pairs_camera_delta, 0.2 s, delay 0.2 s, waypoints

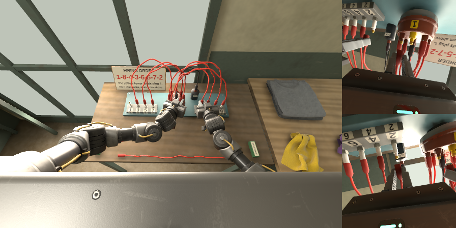R 181 -65 834, -10 -56 82, -99 10 -5, 16. L 51 -74 807, 36 -51 78, -92 -34 19, 16. Base. Head 0 60. Camera 818, 0 -50 -87

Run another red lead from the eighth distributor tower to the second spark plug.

R: position x=-2 y=-14 z=+19 rotation rx=-0.4 ry=+0.6 rz=-0.2 grip=-16 | L: position x=+8 y=-12 z=+20 rotation rx=-0.6 ry=-0.6 rz=+0.2 grip=-16 | base forward=+0 left=+0 turn_left=+0.0
